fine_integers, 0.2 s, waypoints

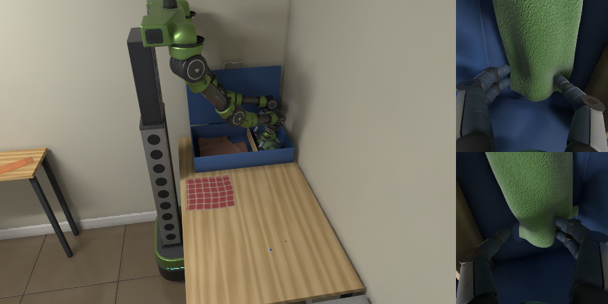R 543 42 824, 21 5 -98, 98 0 21, 72, tips 0 -45 145, 12 45 146, -12 44 147. L 551 213 821, 19 -5 -98, -98 -1 -19, 71, tips 0 45 146, 12 -42 146, -12 -43 146. Base. Camera 52 -1486 1963, 12 80 -59, 99 -16 -1
54282,4199,82354,21232,21420,2861,7217,0,-4500,14539,1151,4450,14637,-1152,4402,14655,55123,21328,82076,-21435,21433,-2676,7075,0,4529,14562,1152,-4220,14629,-1151,-4291,14627,0,0,0

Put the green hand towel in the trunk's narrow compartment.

54295,4243,82278,21251,21426,2830,7049,0,-4540,14538,1151,4316,14653,-1152,4269,14655,54830,21354,81771,-21657,21637,-2193,6341,0,4023,14508,1151,-3911,14629,-1152,-3945,14626,6,6,1
